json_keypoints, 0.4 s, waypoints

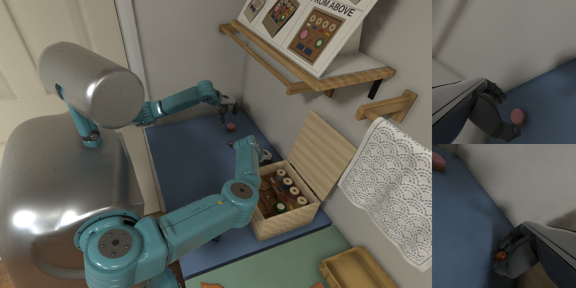R 650 68 19, 0 0 -100, 99 17 0, 29, tips 15 26 124, 21 69 125, 4 72 125. L 651 346 108, 13 5 -99, -94 -32 -14, 61, tips 15 -9 124, 21 -85 125, 4 -85 125. Base. Camera 164 -501 807, 33 67 -67, 90 -43 2
{"right": {"points": [650.9, 68.1, 138.8, 626.0, 64.4, 18.9, 674.7, 72.6, 18.7], "thumb": [15.4, 26.0, 124.0], "index": [21.0, 68.6, 125.2], "middle": [4.1, 72.0, 125.0]}, "left": {"points": [635.5, 340.6, 226.6, 613.2, 333.4, 102.1, 689.6, 359.3, 113.5], "thumb": [15.0, -8.6, 124.4], "index": [21.0, -85.1, 125.3], "middle": [4.0, -84.9, 125.5]}, "base": [0.0, 0.0, 0.000]}

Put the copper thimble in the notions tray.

{"right": {"points": [650.3, 69.7, 138.3, 627.5, 64.9, 18.4, 672.8, 72.5, 18.2], "thumb": [15.3, 26.2, 123.9], "index": [21.0, 67.4, 125.2], "middle": [4.2, 68.6, 124.9]}, "left": {"points": [635.6, 341.4, 226.7, 613.3, 334.0, 102.1, 690.2, 359.6, 113.7], "thumb": [15.0, -8.3, 124.4], "index": [20.9, -84.0, 125.2], "middle": [4.1, -84.2, 125.5]}}
